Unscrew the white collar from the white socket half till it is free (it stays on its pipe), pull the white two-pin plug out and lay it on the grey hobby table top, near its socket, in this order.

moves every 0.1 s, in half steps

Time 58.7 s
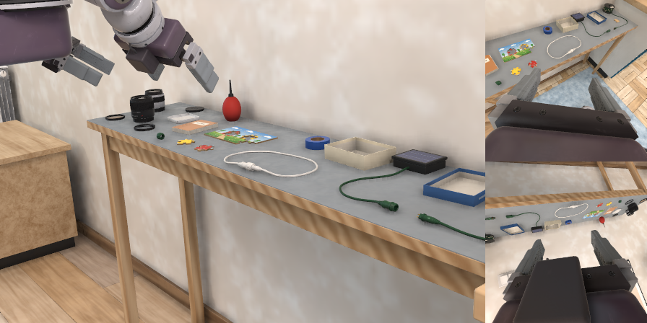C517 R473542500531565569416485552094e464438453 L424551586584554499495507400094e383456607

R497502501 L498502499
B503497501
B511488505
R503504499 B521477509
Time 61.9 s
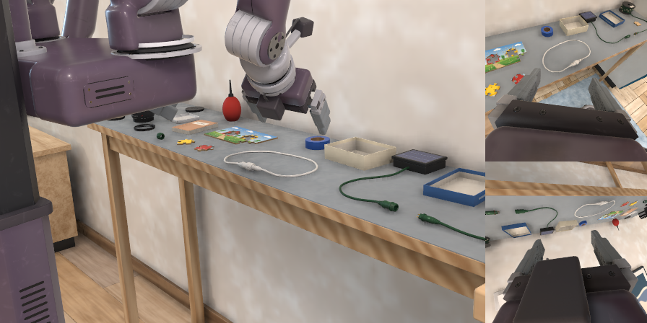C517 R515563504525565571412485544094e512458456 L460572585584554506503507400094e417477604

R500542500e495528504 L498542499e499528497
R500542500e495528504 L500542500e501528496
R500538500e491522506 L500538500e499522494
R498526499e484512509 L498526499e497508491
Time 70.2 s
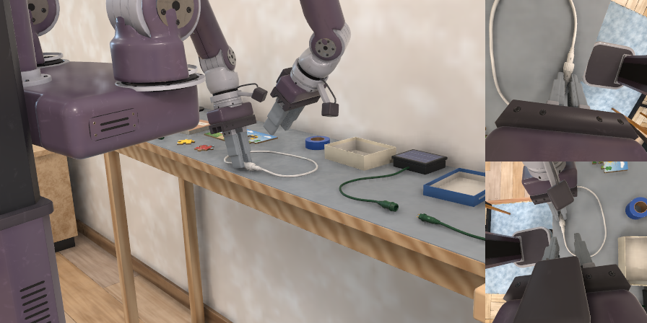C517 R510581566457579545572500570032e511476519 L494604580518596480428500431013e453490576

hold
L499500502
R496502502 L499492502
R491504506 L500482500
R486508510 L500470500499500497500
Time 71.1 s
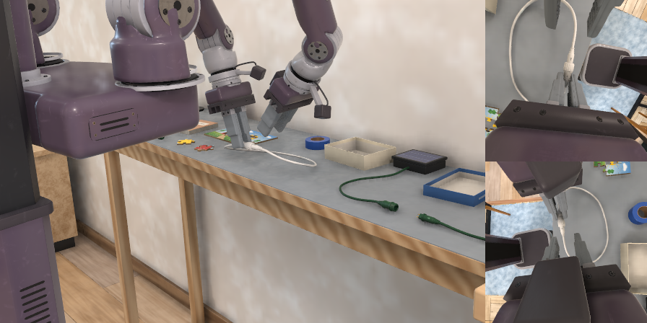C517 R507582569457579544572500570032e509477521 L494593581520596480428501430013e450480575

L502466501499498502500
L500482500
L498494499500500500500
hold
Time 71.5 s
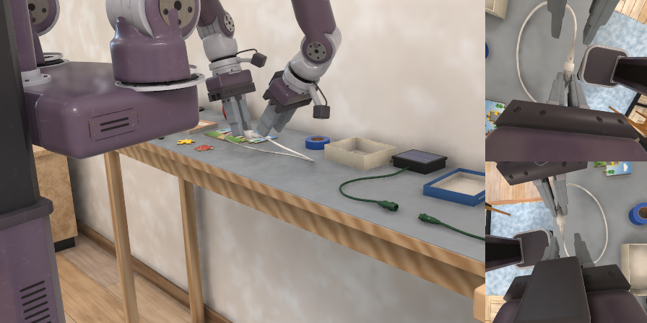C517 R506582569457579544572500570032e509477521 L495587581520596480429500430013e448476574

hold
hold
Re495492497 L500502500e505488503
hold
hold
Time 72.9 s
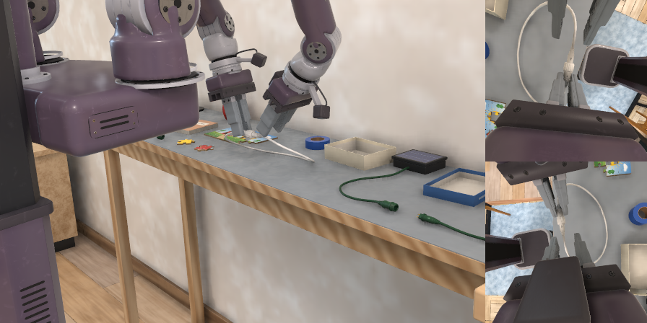C517 R506582569457579544572500570032e509477521 L495587582520596480429500430013e449475575

R480520508484498516500 L501502498507500490500
R478522511476498525500 L503502499512500486500
R482518512470500533500 L503500499516500484500
R484516509469500535500 L502500501518500481500
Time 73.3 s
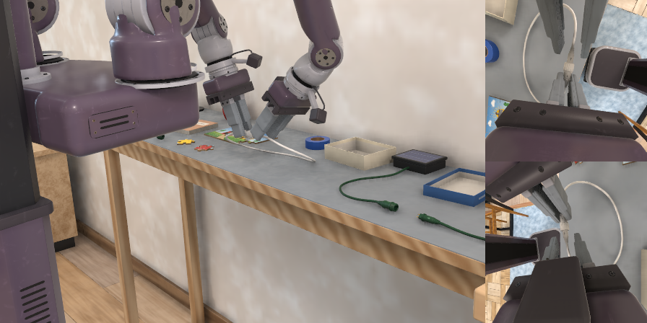C517 R503586571443576531569524568032e512484528 L496587582528595488429513431013e446475572

R484514506468500534500 L500500500518500481500
R482512505468500534500 L500502500517500482500
R481510504468500534500 L499502502517500482500e469500479
R482508505468500534500 L499502502518500481500
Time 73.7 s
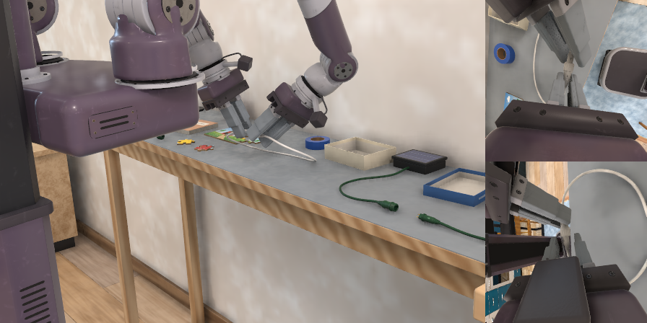C517 R499588573425565512559556558032e516497535 L496586582541591500432531433013e438477566

R485504504469500535500 L496502502520500482500
R486500503471500531500 L499500502516500484500e456516472
R486500503477502528500 L497502501513500487500
R491502503483502522500 L498504499510500490500e494494491
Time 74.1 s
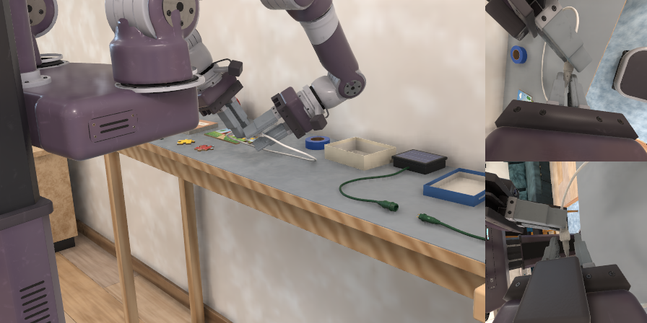C517 R497589573412548499544579542032e517512538 L495586582551586511436546438013e429482560

R496500502489502517500 L497504498508500491500
R497500501494500508500
R497502501498500503500
hold
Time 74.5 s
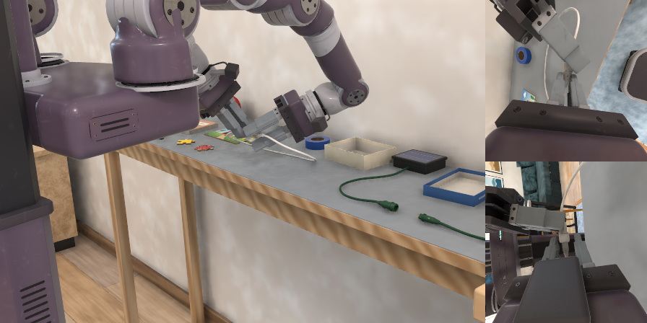C517 R496588574409542497538585537032e517518539 L495586582554583514438550440013e429482559

hold
hold
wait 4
L498504496
L499506494
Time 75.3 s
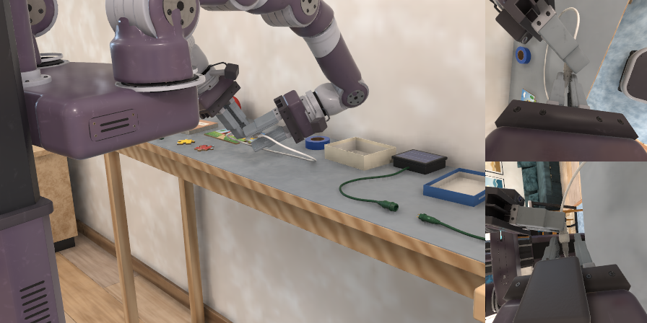C517 R496589574409541497537585537032e517518539 L495586582553583514438550440013e429482559

hold
hold
hold
R498500499500500500468
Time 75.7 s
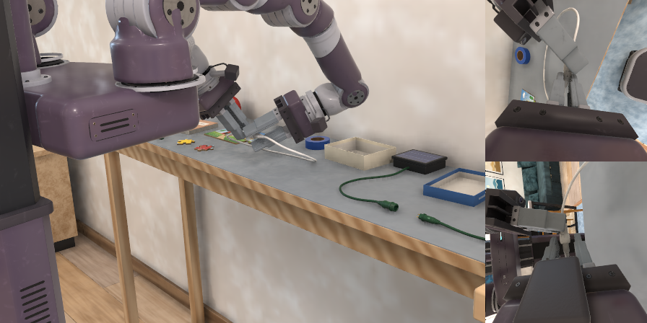C517 R496589574409541497537585537032e517518539 L495587582553583514438550440013e429482559

hold
hold
L498502499
R500502500501500498500
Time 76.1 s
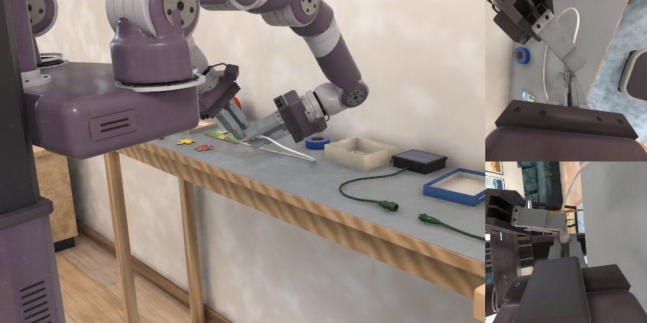C517 R496589574409541497537585537017e517518539 L495587582554583513438550440013e429482559

R501502498506500494500
R501502498512502486500
R501504498516500480500
R501506498520500477500
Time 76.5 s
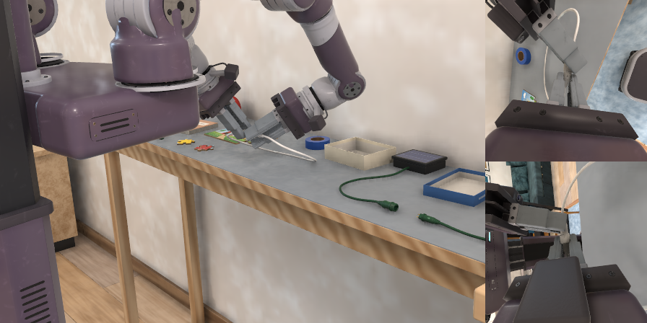C517 R496589574413549501545578543017e517511538 L495586582554583513438550440013e429482559

R501506498521500476500
R503506499522498474500
R503504499524498475500
R502504501524500475500
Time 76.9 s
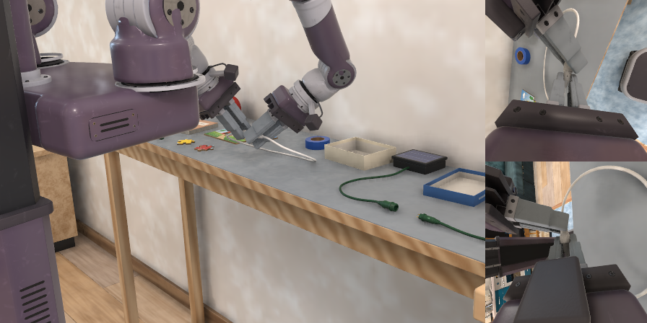C517 R497590574424564512558558556017e515500537 L495587582554583513438550440013e429482559

R503502502524500475500
R503500502524500475500
R503500502523500477500
R504500501522500479500
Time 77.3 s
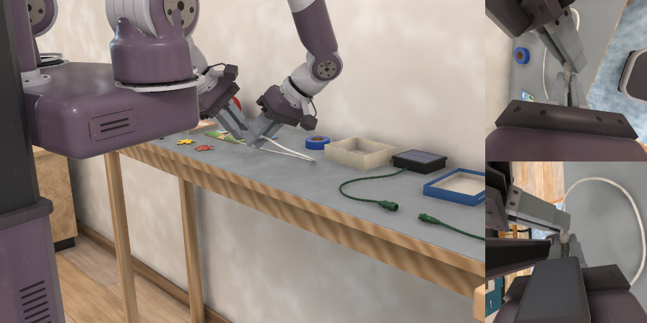C517 R497590575437574524567536565017e512491534 L495587581554583513438550440013e429482559

R504500501515500486500
hold
hold
hold
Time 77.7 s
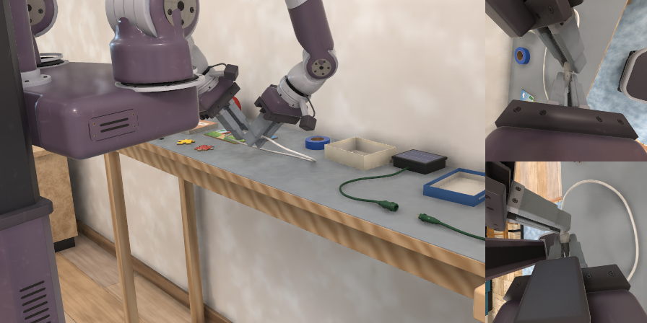C517 R498590575440575527568531566017e510489533 L495587582554583513438550440013e429482559

R502498501511500491500 L500500500497498505500
R503496502522500479500 L499500502490498510500
R505496503531500468500 L500500500484500516500
R505498503537498463500 L500502500481500521500
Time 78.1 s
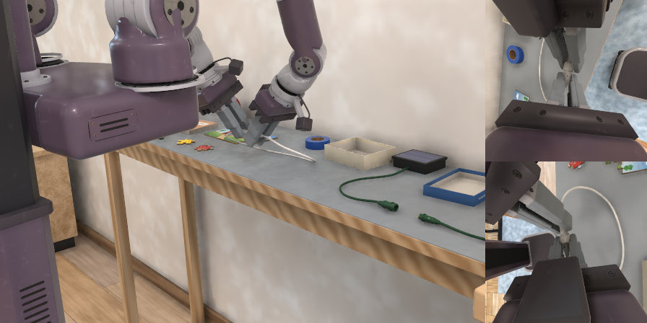C517 R498590576455579542572505569017e507484530 L495586582546589505433538436013e438476565

R507498504540498459500 L503504499480498523500
R505498503539498461500 L501504498481498521500
R503496502537498463500 L501504498482498519500
R502496504536500464500 L501502498482500519500
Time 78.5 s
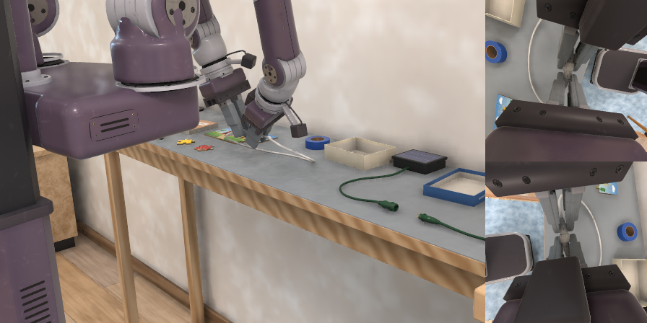C517 R499590576477574563567465565017e499483522 L495586581531595490429516431013e454469575

R502496504537500463500 L499504497482500519500
R502494504540498459500 L498504499481498521500
R502492504541498458500e485526490 L497502501481498521500e502502508
R502492504542498456500e502532511 L499502502483498522500e501502506
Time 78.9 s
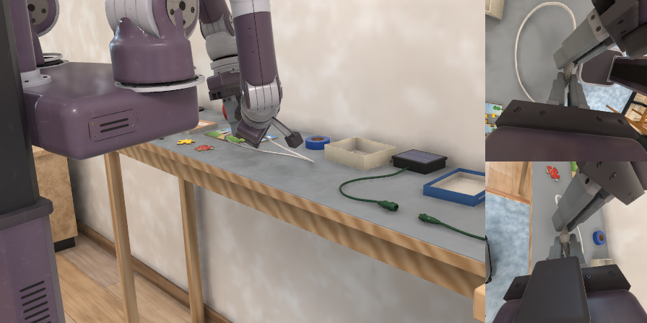C517 R500589577497556583551430550017e493490516 L494586581515596476428494431013e457471580

R505494503542500456500e509542518 L501504503483498522500
R503494502542500456500e512554525 L501504503480498523500
R500494500540500459500e516558530 L498502503482498519500
R500492500534500465500e515554525 L498500503486498517500e498508506
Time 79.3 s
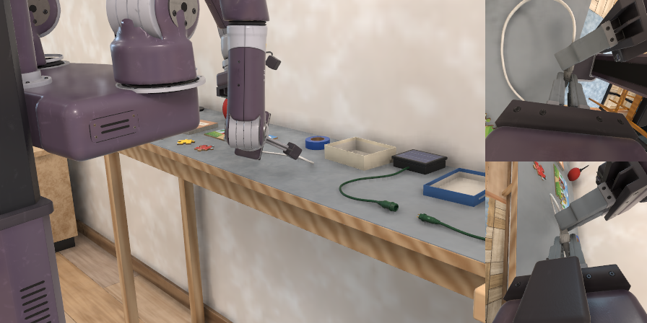C517 R501588578510528595526407525017e495503522 L494587581500592461431472433012e460478583

R499494497526498472500e511544512 L499500502488498514500e499504504
R499496494522498479500 L499500502490500510500
R499500494513500487515 L501502503496500507500
R498498496506500494500 L499500504499500502500
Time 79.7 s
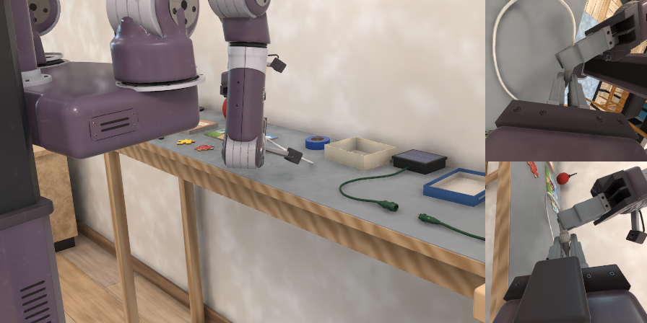C517 R501587578513515598513402513032e496512524 L494587581494589456434463435012e461482585

hold
L500500500500500500500
R499504502494500508500 L501500498504500498500
R499506502480500523500 L501502498508500491500
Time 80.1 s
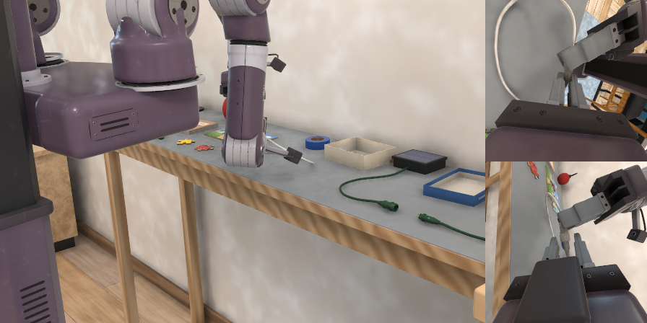C517 R501587578512516598515402514032e496511524 L494587581494590456434464435012e461482585

R497508501464498539500 L501502498513500485500
R496510499452498552500 L500500500518500481500
R495510497446500558500 L500500500520500477500
R493508496442500560500 L501500498521500476500
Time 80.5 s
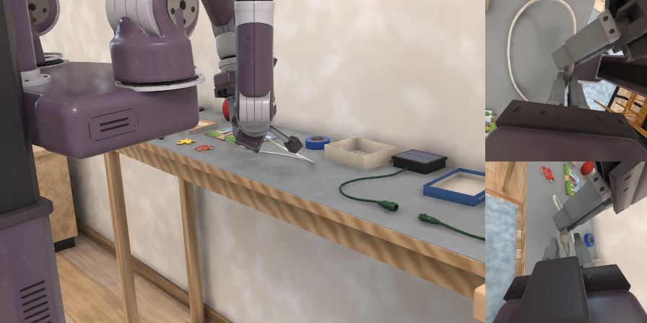C517 R500589578501549587546422543032e498493524 L495587581507594467430481431012e459475582

R492506497441498562500 L501500498523500477500
R493506496441498562500 L500502500522500479500
R496506492444498558500 L503502499520500477500
R496506492446498555500 L503500499518500476500
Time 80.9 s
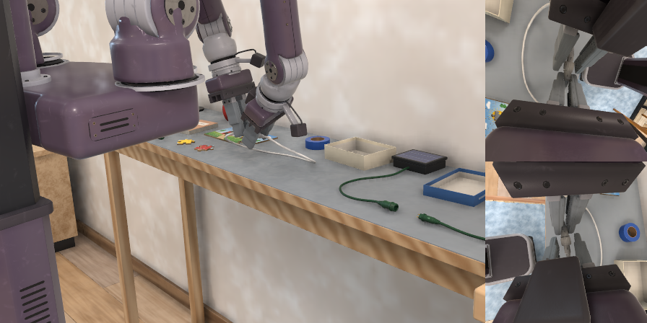C517 R499589576468576556570479568032e504481528 L496587581524596485429507430012e457470578

R494504494449498555500 L500500500519500479500
R493502493449498555500 L499500502521500480500
R491502492445498557500 L497502501522500479500
R491502489442498560500 L496504499523500477500
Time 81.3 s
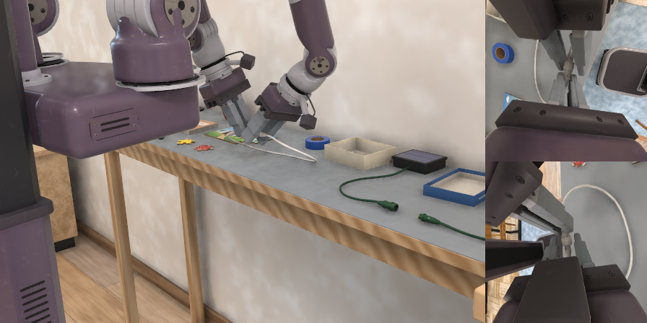C517 R498589575437573526567535565032e513486535 L496586582539592499431528433012e452469573

R493500488444498558500 L494504498522500479500
R494498491447498553500 L494504498521500480500
R493498493455498549500 L494504498517500482500
R493500496466500540500 L496504499513500487500
